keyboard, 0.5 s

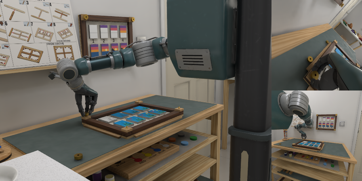R -228 291 1048, 0 100 -1, 47 1 88, 18, tips 14 30 124, 25 63 125, 6 63 125, -10 42 56, -22 41 51. Base. Camera 357, -1 19 98, 100 4 0

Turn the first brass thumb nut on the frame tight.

> q39 z6 thumb -4 -21 6 index 2 12 3 middle -1 12 4 ring 0 -1 0
